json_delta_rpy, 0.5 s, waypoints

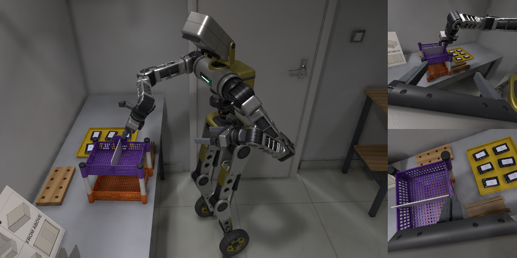R 542 24 242, 50 -26 -83, -47 -88 0, 3. L 274 310 344, 56 -79 -27, -83 -54 -14, 110. Base. Camera 760 1219 1070, -36 -75 -56, -90 44 -1

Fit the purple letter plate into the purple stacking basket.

{"right": {"position": {"x": 0.1, "y": 0.0, "z": -15.6}, "rotation": {"roll": 0.0, "pitch": -0.1, "yaw": 0.0}, "grip": 0.14}, "left": {"position": {"x": 0.1, "y": 0.0, "z": 0.0}}, "base": {"forward": 0.1, "left": 0.1, "turn_left": 0.0}}
